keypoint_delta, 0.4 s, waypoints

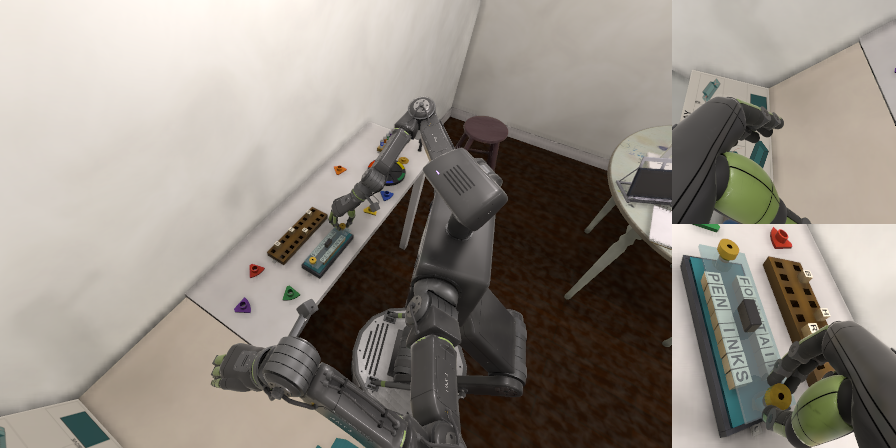R 24 1018 840, 0 100 -2, -98 -1 -20, 17, tips 16 30 124, 24 61 126, 6 62 125, -10 40 63, -21 40 57. L -156 707 215, 0 100 0, 94 0 -33, 96, tips 15 12 123, 21 -106 124, 4 -106 125, -13 -107 122, -28 -104 102. Base. Camera 1087, 0 77 64, 100 0 0

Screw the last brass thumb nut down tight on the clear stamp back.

R499500497485501489517501520t500510497i499494498m500496498r500500496l500500497 L500500500500500500500500500 B500500500
